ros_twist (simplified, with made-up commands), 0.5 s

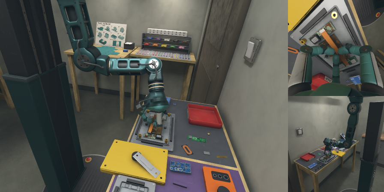R 416 -17 877, 0 0 -100, -44 90 0, 11, tips 0 -13 135, 13 8 135, -11 6 135. Base. Camera 463 -559 1305, -16 86 -48, 98 21 6

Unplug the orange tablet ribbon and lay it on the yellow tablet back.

twist: {linear: {x: -0.015, y: -0.046, z: 0.000}, angular: {x: 0.01, y: -0.01, z: -0.43}}
gripper: {position: 0.000}
thumb: {thumb_x: 0.000, thumb_y: 0.000, thumb_z: 0.000}
index: {index_x: 0.000, index_y: 0.000, index_z: 0.000}
middle: {middle_x: 0.000, middle_y: 0.000, middle_z: 0.000}
cmd_vel: {linear: {x: 0.000, y: 0.000}, angular: {z: 0.000}}
